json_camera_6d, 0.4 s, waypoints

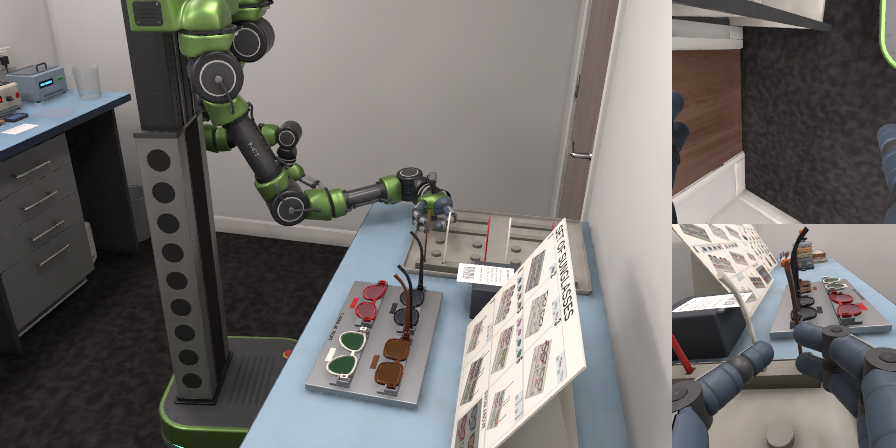R 233 2 1488, -18 48 -86, -98 -4 18, 14, tips 0 -16 145, 12 15 147, -12 15 147. L -88 -65 2008, 51 84 19, -80 38 47, 126, tips 0 75 145, 12 -74 147, -12 -74 147. Base. Camera 1652, -2 -90 -44
{"right": {"position": [0.233, 0.002, 1.488], "rotation": [-0.049, -0.877, -0.478, -0.983, -0.042, 0.177], "gripper": 0.014, "thumb": [0.000, -0.016, 0.145], "index": [0.012, 0.015, 0.147], "middle": [-0.012, 0.015, 0.147]}, "left": {"position": [-0.088, -0.065, 2.008], "rotation": [-0.321, 0.394, -0.861, -0.797, 0.379, 0.470], "gripper": 0.126, "thumb": [0.000, 0.075, 0.145], "index": [0.012, -0.074, 0.147], "middle": [-0.012, -0.074, 0.147]}, "base": [0.000, 0.000, 0.000]}

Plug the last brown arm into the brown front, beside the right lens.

{"right": {"position": [0.210, 0.039, 1.448], "rotation": [-0.033, -0.861, -0.508, -0.954, -0.124, 0.272], "gripper": 0.014, "thumb": [0.000, -0.016, 0.145], "index": [0.012, 0.015, 0.147], "middle": [-0.012, 0.015, 0.147]}, "left": {"position": [-0.088, -0.064, 2.008], "rotation": [-0.321, 0.394, -0.861, -0.797, 0.379, 0.470], "gripper": 0.126, "thumb": [0.000, 0.075, 0.145], "index": [0.012, -0.074, 0.147], "middle": [-0.012, -0.074, 0.147]}, "base": [0.000, 0.000, 0.000]}
